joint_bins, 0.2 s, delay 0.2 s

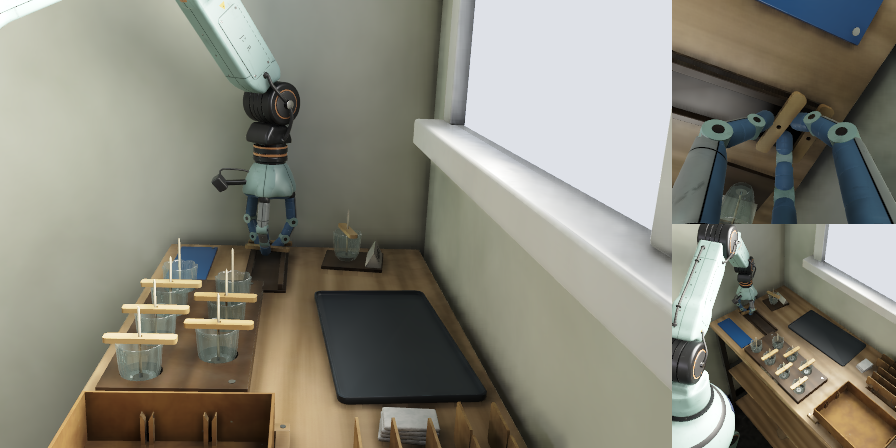R joints -38 51 84 -7 40 -37, 435 359 25, -1 0 -100, 18 98 0, 17, tips 0 -20 147, 13 8 147, -11 7 148. Torso joints 282. Base. Camera 475 -847 390, 6 96 -26, 100 -6 4

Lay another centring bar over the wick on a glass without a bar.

129 113 136 129 135 124 3 128 128 128 128 128 128 128 128 128 128 128 128 128
